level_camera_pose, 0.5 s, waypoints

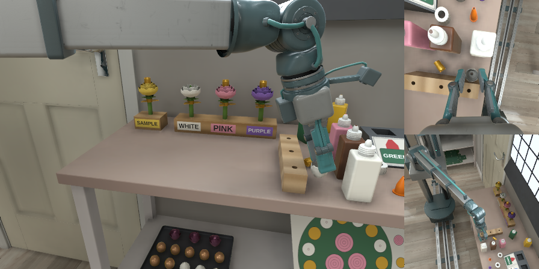R 206 214 404, 34 94 -1, -5 0 -100, 29. Base. Camera 1077, -1 38 92, 100 1 0
R552554351534594499495500400029 B500500500

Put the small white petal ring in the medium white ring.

R529528381532594512535500406019
